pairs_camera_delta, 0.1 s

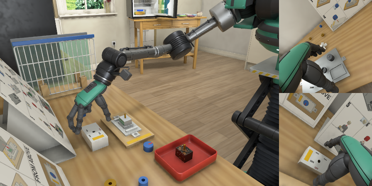R -151 99 656, 3 91 41, -83 25 -50, 95, tips 15 -9 123, 24 99 126, 6 103 125, -10 40 66, -22 39 60. L 322 93 294, 1 91 41, 83 -24 51, 96, tips 15 12 123, 21 -106 124, 4 -106 125, -13 -107 122, -28 -104 102. Base. Camera 420, -2 -91 -41

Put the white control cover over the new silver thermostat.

R: position x=+0 y=+8 z=+5 rotation rx=+0.0 ry=+0.0 rz=+0.1 grip=-7 thumb thumb_x=+0 thumb_y=+9 thumb_z=+1 index index_x=+0 index_y=-1 index_z=-1 middle middle_x=+0 middle_y=-6 middle_z=+0 ring ring_x=+0 ring_y=+0 ring_z=+0 little little_x=+0 little_y=+0 little_z=+0 | L: position x=+0 y=+0 z=+0
